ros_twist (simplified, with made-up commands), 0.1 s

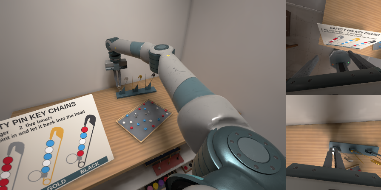R 750 -521 917, 0 0 -100, -55 -84 0, 9. L 514 94 1172, 0 0 -100, 0 -100 0, 128. Base. Head -48 37. Camera 115 -66 1403, 54 -59 -60, -74 -67 0

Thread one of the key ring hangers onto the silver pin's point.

right_twist: {linear: {x: 0.002, y: -0.001, z: -0.042}, angular: {x: 0.00, y: 0.00, z: 0.00}}
right_gripper: {position: 0.007}
left_twist: {linear: {x: 0.000, y: 0.000, z: 0.000}, angular: {x: 0.00, y: 0.00, z: 0.00}}
left_gripper: {position: 0.128}
cmd_vel: {linear: {x: 0.000, y: 0.000}, angular: {z: 0.00}}
head: {pan: 0.00, tilt: 0.00}
